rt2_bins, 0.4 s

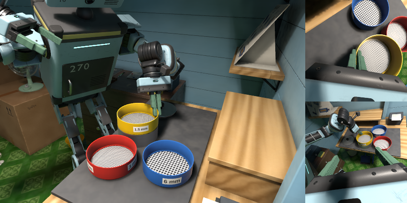R 348 -221 312, 51 67 -55, 78 -63 -4, 110. L 590 16 97, 42 -19 -88, -41 -91 0, 4. Camera 1018 -389 437, -67 59 -45, 66 75 3

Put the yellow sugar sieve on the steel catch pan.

0 128 128 128 128 128 128 0 128 128 126 128 128 128 255
